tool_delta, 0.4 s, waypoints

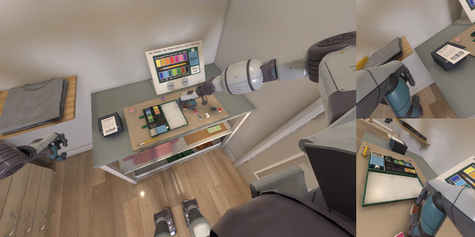R 53 716 572, -4 100 2, -94 -4 33, 17, tips 24 32 133, 26 85 135, 9 55 93. L -557 621 223, 0 100 -1, 38 -1 -92, 17, tips 24 -32 133, 26 -84 135, 8 -54 93. Camera 733, 0 83 55, 100 0 0

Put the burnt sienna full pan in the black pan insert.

R500500502500500500494t499505500i500495500m500500500 L500500500500500500501t500500500i500500500m500500500
